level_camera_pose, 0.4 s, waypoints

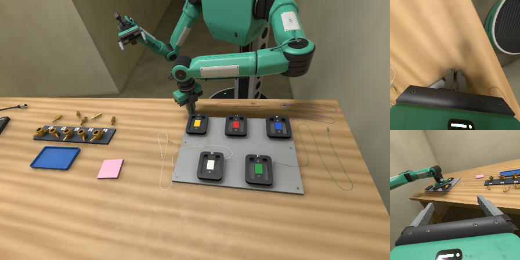R -362 400 980, 36 16 -92, -93 14 -34, 110. L -91 574 635, 0 100 0, 82 0 58, 8. Camera 586, -10 74 67, 99 13 0
R410600495536516408407514466110 L477643409500600500582500558008

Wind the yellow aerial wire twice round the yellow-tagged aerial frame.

R409600495536516408407514466110 L476643409501600500582500558009
